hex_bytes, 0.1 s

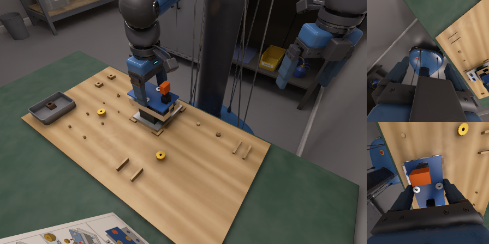R -81 371 443, 2 100 2, -56 3 -82, 76. L 284 279 384, 0 100 0, -100 0 -10, 94. Base. Camera 481, 1 74 67, 100 -2 0

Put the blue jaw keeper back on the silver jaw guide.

7FE7FF8347ED7FF7FF4D1800800800800800800000800800800
